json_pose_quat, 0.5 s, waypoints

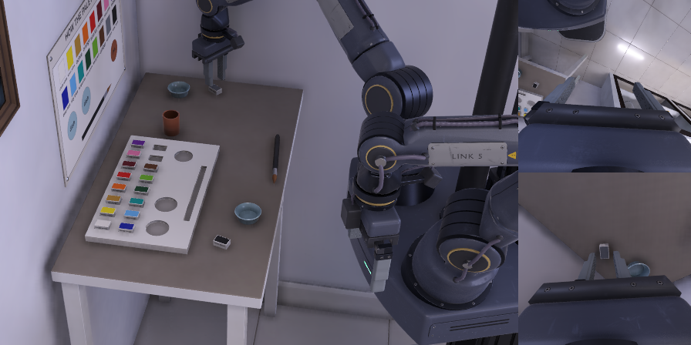R 356 -661 44, -1 -3 -100, 83 56 -3, 32. L 261 240 270, 0 0 -100, 0 100 0, 110. Base. Camera 644 1154 1209, -17 -76 -62, -98 20 3
{"right": {"position": [0.356, -0.661, 0.044], "rotation": [0.001, 0.468, 0.884, -0.016], "gripper": 0.032}, "left": {"position": [0.261, 0.240, 0.270], "rotation": [0.001, 0.000, -1.000, -0.001], "gripper": 0.110}, "base": [0.000, 0.000, 0.000]}

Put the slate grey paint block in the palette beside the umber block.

{"right": {"position": [0.356, -0.661, 0.020], "rotation": [0.002, 0.475, 0.880, -0.023]}, "left": {"position": [0.260, 0.240, 0.270]}}
